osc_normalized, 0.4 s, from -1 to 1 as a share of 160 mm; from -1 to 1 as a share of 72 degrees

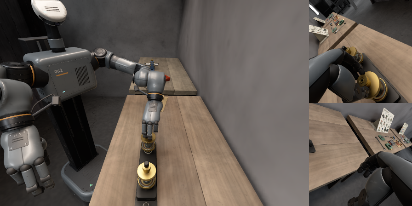R 531 -345 200, 0 0 -100, 90 -43 0, 62, tips 17 7 124, 27 86 125, 6 86 125, -13 40 67. L 636 -11 145, 1 1 -100, -42 91 0, 26, tips 17 -26 123, 26 -69 124, 6 -68 124, -13 -41 60. Base. Camera 889 -379 564, -45 72 -52, 84 54 2

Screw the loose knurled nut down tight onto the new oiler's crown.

[0.000, 0.000, 0.000, 0.000, 0.000, 0.000, -0.30, 0.000, 0.000, 0.000, 0.000, 0.000, 0.000, 0.000, 0.000, 0.000, 0.000, 0.000, 0.000, 0.001, -0.002, 0.000, -0.001, 0.004, 0.617, 0.46, 0.000, 0.000, 0.000, 0.001, 0.010, 0.000, 0.000, 0.000, 0.000, 0.000, 0.000, 0.000, 0.000, 0.000, 0.000]
